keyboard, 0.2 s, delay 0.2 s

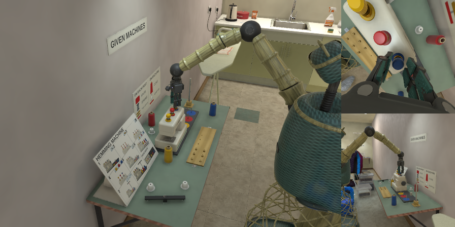R 49 915 1586, 0 100 0, -38 0 92, 37. Base. Camera 1933, 1 54 84, 100 -2 0

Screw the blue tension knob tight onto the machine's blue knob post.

> q23
